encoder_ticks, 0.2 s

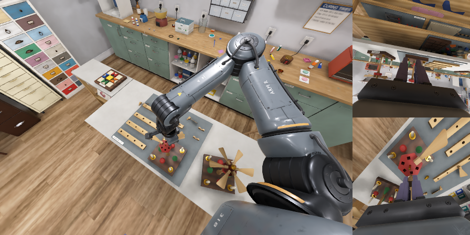R joints 105 38 -114 124 -71 2 -80, 380 -167 275, 0 1 -100, 96 -28 0, 11. L joints -12 91 -54 124 -5 14 27, 214 256 140, 19 -74 -64, 97 25 0, 20. Torso joints 588. Base. Camera 209 -47 866, 37 -35 -86, -69 -72 0
3242,2479,750,3464,1241,2067,1143,11,1914,3082,1430,3464,1993,2212,2350,20,588,0,0,2048

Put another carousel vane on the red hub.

3238,2479,748,3463,1243,2062,1141,0,1914,3082,1430,3464,1993,2212,2349,20,588,0,0,2048
